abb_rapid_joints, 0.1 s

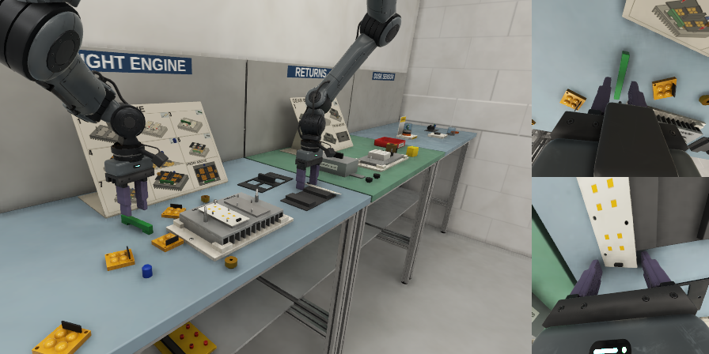R joints 26 59 -87 86 -31 -24 102, 250 -389 13, 0 0 -100, -1 100 0, 70. L joints 18 27 -48 79 -61 -54 112, 365 176 55, 0 0 -100, 17 -99 0, 33. Torso joints 744. Base. Camera -316 488 381, 62 -72 -32, -74 -67 5
T_ROB_R: MoveAbsJ [25.6,59.2,-87.0,86.2,-31.2,-24.2,101.8], vmax, fine, tool0;
T_ROB_R: g_MoveTo 70.0;
T_ROB_L: MoveAbsJ [17.5,27.0,-47.8,78.8,-61.4,-53.8,111.7], vmax, fine, tool0;
T_ROB_L: g_MoveTo 33.5;
Set_torso [743.7];
Set_base [0.0,0.0,0.0];

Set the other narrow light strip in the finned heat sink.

T_ROB_R: MoveAbsJ [25.5,59.2,-86.8,86.2,-31.2,-24.2,102.2], vmax, fine, tool0;
T_ROB_R: g_MoveTo 50.0;
